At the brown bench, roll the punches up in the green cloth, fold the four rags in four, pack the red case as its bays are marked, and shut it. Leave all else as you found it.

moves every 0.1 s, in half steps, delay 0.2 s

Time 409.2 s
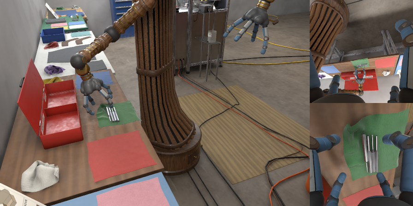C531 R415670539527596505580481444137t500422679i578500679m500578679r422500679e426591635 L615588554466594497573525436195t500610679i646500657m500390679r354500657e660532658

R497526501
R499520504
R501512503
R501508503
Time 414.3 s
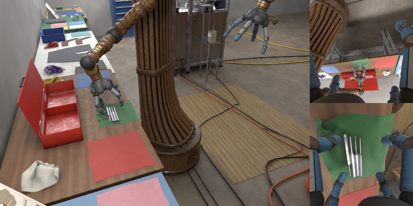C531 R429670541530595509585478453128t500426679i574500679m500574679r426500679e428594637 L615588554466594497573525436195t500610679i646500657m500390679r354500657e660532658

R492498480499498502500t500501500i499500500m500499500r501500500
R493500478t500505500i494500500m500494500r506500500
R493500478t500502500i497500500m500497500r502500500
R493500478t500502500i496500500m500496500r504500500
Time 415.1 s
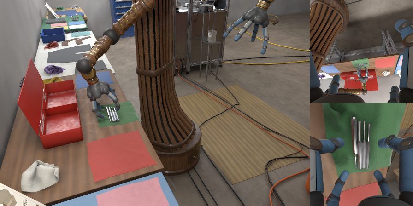C531 R427670530528596509587479455109t500435679i563500679m500563679r437500678e425592626 L615588554466594497573525436195t500610679i646500657m500390679r354500657e660532658

R493500478t500507499i489500498m500489498r511500498
R493500478499498502500t500504500i496500500m500496500r504500500
R493498478t500504501i499500501m500499501r502500501
R492500480t500503500i497500500m500497500r503500500
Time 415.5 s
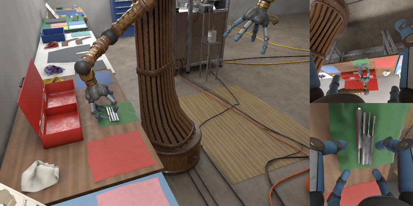C531 R425671525527596510587480456095t500441678i556500678m500556678r444500678e424591621 L615588554466594497573525436195t500610679i646500657m500390679r354500657e660532658

R494508487497500501500t500501501i500500501m500501501r500500501
R495516496t500503499i496500499m500496499r503500499
R496520500t500501500i501500500m500502500r499500500
R498518499i501500500m500501500r499500500
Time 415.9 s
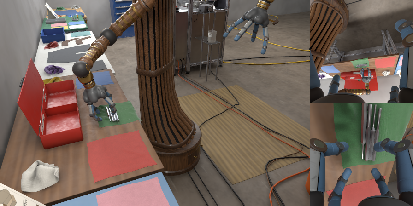C531 R424671520526596510588480457087t500446679i553500678m500552678r447500678e423590616 L615588554466594497573525436195t500610679i646500657m500390679r354500657e660532658

R499518497r498500501
R496518499r499500501
R497516501t500499500
R499512502
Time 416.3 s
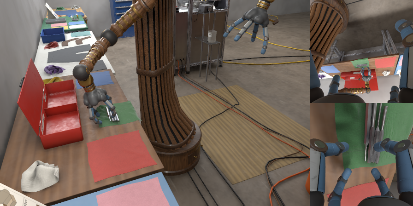C531 R423676520526596509588480457087t500447679i553500679m500553678r446500678e424591615 L615588554466594497573525436195t500610679i646500657m500390679r354500657e660532658

R499508502
R499508502t500502500i498500500m500498500r503500500
R497506501t500503500i495500499m500495499r505500499
R498506499t500508498i487500497m500487497r513499497
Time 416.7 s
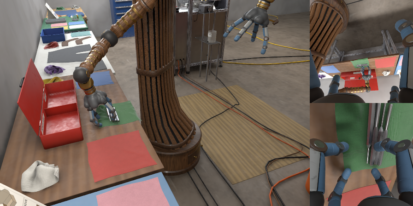C531 R423679519526596509588481457088t500446678i554500679m500553679r446500679e424592614 L615588554466594497573525436195t500610679i646500657m500390679r354500657e660532658

R497506497t500513496i480500494m500480494r520499494
R497504497t500513496i481500494m500481494r519500494
Rt500510498i487500496m500487496r513500496
R499498504501500498500t500492504i514500505m500514505r486500505
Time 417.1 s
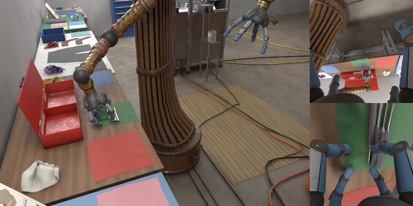C531 R422680519525596509588481457067t500455676i541500676m500541676r458500676e424592613 L615589554466594497573525436195t500610679i646500657m500390679r354500657e660532658

hold
Ri515500505m500515505r485500505
Rt500492503
Rt500493503r495500502
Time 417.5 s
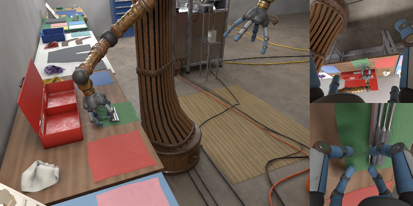C531 R422680519526596510588480457065t500458677i543500677m500543677r458500677e424592612 L615588554466594497573525436195t500610679i646500657m500390679r354500657e660532658

R499500502t500492503r494500502
Rt500491502
Rt500492502r495500501
Rt500492502r495499501
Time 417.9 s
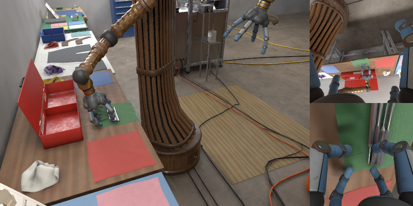C531 R423679518526596510588481457073t500455678i548500679m500548679r454500678e424592612 L615588554466594497573525436195t500610679i646500657m500390679r354500657e660532658

hold
R497502503499500502500t500498501i498500500m500499500r500499500
R491502496496500511500t500507500i493500500m500493500r508499500
R487502489492500522500t500505500i496500500m500496500r505500500
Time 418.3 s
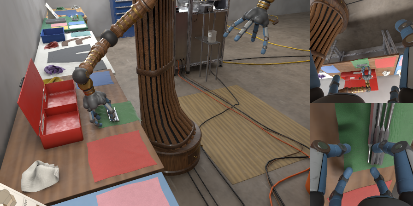C531 R423679518526596510588481457076t500452679i548500679m500548679r451500679e424592612 L615588554466594497573525436195t500610679i646500657m500390679r354500657e660532658

R486498486488500527500t500505500i496500500m500496500r505500500
R486496486487500529500t500505500i496500500m500496500r505500500
R498488495492500522500t500505500i496500500m500496500r505500500
R511482504494500515500t500505500i496500500m500496500r505500500
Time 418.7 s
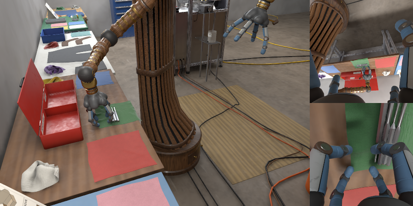C531 R419680515509600503590493457065t500458679i543500679m500543679r457500679e424592615 L615588554466594497573525436195t500610679i646500657m500390679r354500657e660532658

R516478508495500513500t500505500i496500500m500496500r505500500
R517478506496500511500t500505500i496500500m500496500r505500500 L499498504
R511486506t500505500i495500500m500496500r505500500
Rt500505500i495500500m500496500r505500500
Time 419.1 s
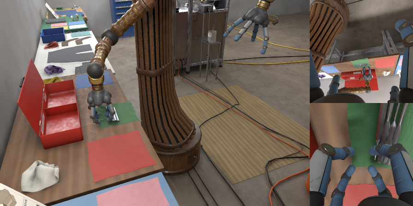C531 R421676515497600499591503458053t500465679i538500679m500538679r463500679e424592619 L615588554466594497573525436195t500610679i646500657m500390679r354500657e660532658

Rt500505500i495500500m500496500r505500500
Rt500505500i495500500m500496500r505500500
Rt500505500i495500500m500496500r505500500
Rt500505500i495500500m500495500r505500500
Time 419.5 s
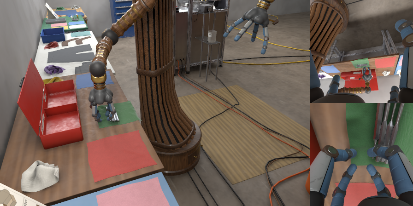C531 R422675516495600499590504458042t500471679i532500679m500533679r469500679e424592620 L615588554466594497573525436195t500610679i646500657m500390679r354500657e660532658

Rt500505500i495500500m500495500r506500500
Rt500505500i495500500m500495500r506500500
R499498502t500505500i495500500m500495500r506500500
Rt500505500i495500500m500495500r506500500
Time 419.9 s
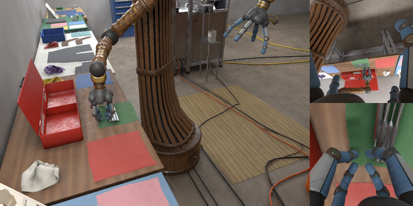C531 R422675516495600499591504458031t500478679i526500679m500528679r475500679e424592620 L615588554466594497573525436195t500610679i646500657m500390679r354500657e660532658

Rt500505500i495500500m500495500r506500500
Rt500505500i495500500m500495500r506500499
Rt500505500i494500500m500495500r507500499
Rt500505500i494500500m500495500r506500500
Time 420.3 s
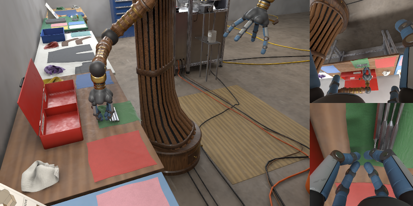C531 R422675516495600499591504458019t500484679i521500679m500522679r482500680e424592620 L615588554466594497573525436195t500610679i646500657m500390679r354500657e660532658

Rt500505500i494500500m500494500r505500500
Rm500495500
R499498504499500497500t500498499i498500499r499499499
R499496504500500494500t500499499i497500499m500495499r501499499
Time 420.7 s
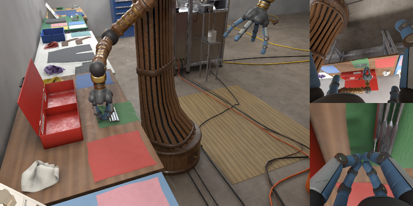C531 R422675516495600499591504458007t500489680i514500680m500516679r488501680e424592620 L615588554466594497573525436195t500610679i646500657m500390679r354500657e660532658

R499496504504500491500t500494499i503500499m500502499r496499499
R500498504504500491500t500497500i501500500m500501500r499500500
R499498504504500491500t500495500i505500500m500505500r495500500
R499496504504500491500i503500500
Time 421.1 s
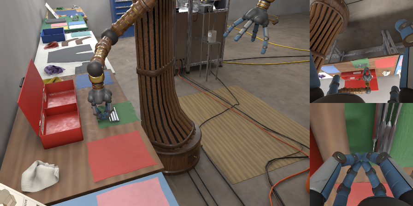C531 R422675516500600500591500458009t500486679i514500679m500514679r486500679e424592620 L615588554466594497573525436195t500610679i646500657m500390679r354500657e660532658

R498496506504500491500t500495500i506500500m500506500r494500500
R498496506504500491500t500495500r495500500
R499496504502500490500t500496500i505500500m500505500r495500500
R500496504502500488500t500495500i505500500m500505500r495500500
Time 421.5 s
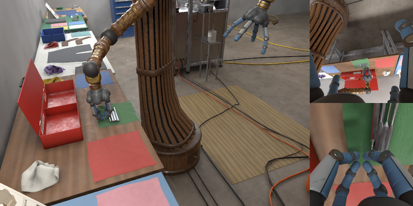C531 R422674516507600503590495457019t500480679i519500679m500519679r481500679e424591618 L615588554466594497573525436195t500610679i646500657m500390679r354500657e660532658

R500498506504500489500t500496500i505500500m500505500r495500500
R499498504504500491500t500494500i506500500m500505500r494500500
R499496504504500491500i505500500m500505500r495500500
R498496506504500491500t500495500i505500500m500505500r495500500
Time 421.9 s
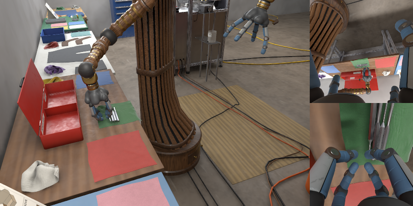C531 R423674517515599505590488457030t500475679i525500679m500525679r475500679e423591617 L615588554466594497573525436195t500610679i646500657m500390679r354500657e660532658

R498498506504500491500t500496500i505500500m500505500r495500500
R500498504504500491500t500495500i505500500m500505500r495500500
R499496504504500491500t500495500i505500500m500505500r495500500
R499496504504500491500t500491500i509500500m500509500r491500500
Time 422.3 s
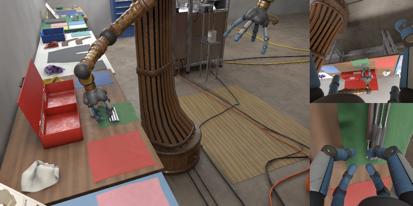C531 R423674518522597508589483457042t500469679i531500679m500531678r469500679e423590615 L615588554466594497573525436195t500610679i646500657m500390679r354500657e660532658

R497504503503500493500t500491500i510500500m500510500r490500500
R496514500
R496520499
R497522497
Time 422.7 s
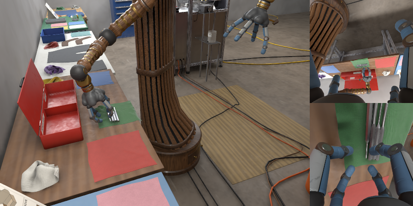C531 R422674518528595510588479456062t500459679i540500678m500540678r460500679e422590612 L615588554466594497573525436195t500610679i646500657m500390679r354500657e660532658

R496518499
R497512501
R499510504
R501508503
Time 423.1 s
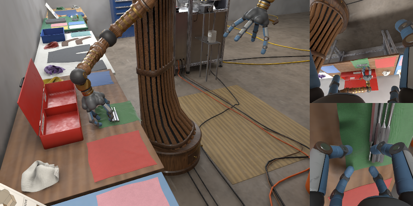C531 R422679517528595511588479456066t500457679i543500679m500543678r457500679e423591610 L615588554466594497573525436195t500610679i646500657m500390679r354500657e660532658

R501510503
Rt500498501
Rr499499501
Rr499498501
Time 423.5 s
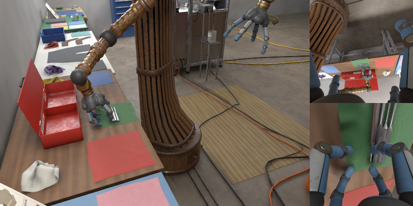C531 R421680517527596510588480456064t500459678i543500679m500543678r458501678e423591610 L615588554466594497573525436195t500610679i646500657m500390679r354500657e660532658

Rr498498501
R502508501t500498501i499500500m500499500r500499500
R500508500t500504499i491500497m500491497r508499498
R500510500499498497500t500510497i483500494m500483494r516499495
R500508500t500512496i481500493m500481493r519499493
R500506500t500509497i486500494m500486494r514500494
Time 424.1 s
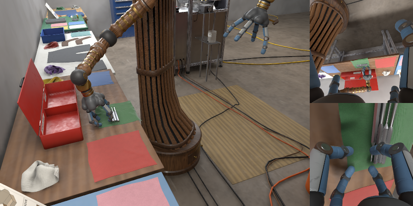C531 R421680517527596510588480456056t500462677i538500677m500538677r462501677e423591609 L615588554466594497573525436195t500610679i646500657m500390679r354500657e660532658

R497502501t500506498i491500497m500491497r509500497
R497500501t500504500i494500499m500495499r505500499
R496498500t500504500m500496500r504500500
R496500500t500504500i496500500m500497500r503500500
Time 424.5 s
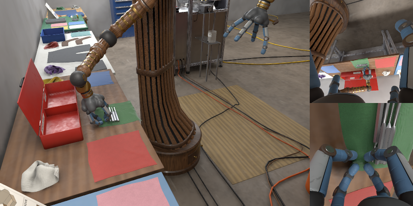C531 R421681516528596510588479457027t500474673i521500671m500521671r480500671e424591609 L615588554466594497573525436195t500610679i646500657m500390679r354500657e660532658

R496500500t500504500i496500500m500496500r504500500
R497500501499500502500t500504499i496500499m500496499r504500499
R497500501498500506500t500503499i496500499m500496499r504500499
R497500501497500507500t500503499i496500499m500496499r504500499
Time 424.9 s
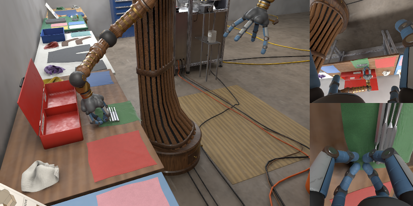C531 R420682516528596510588479457018t500479673i516500671m500516671r484500671e424591608 L615588554466594497573525436195t500610679i646500657m500390679r354500657e660532658

R497500501495500507500
R497502501495500507500t500502500m500497500
R497502501497500507500t500500501i500500501m500500501r500500501
R497500501497500507500t500496504i506500504m500505504r494500504
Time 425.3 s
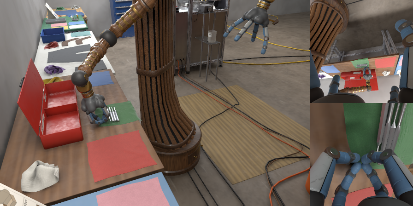C531 R419682515523597508589483457011t500483672i512500670m500513670r487500670e424591610 L615588554466594497573525436195t500610679i646500657m500390679r354500657e660532658

R497500501497500507500t500495504i507500504m500507504r493500504
R497502501497500507500t500496503i504500503m500504503r496500503
R497504501498500506500t500498502i498500500m500499500r502500500
R497504501498500506500t500500501i495500498m500495498r505500498
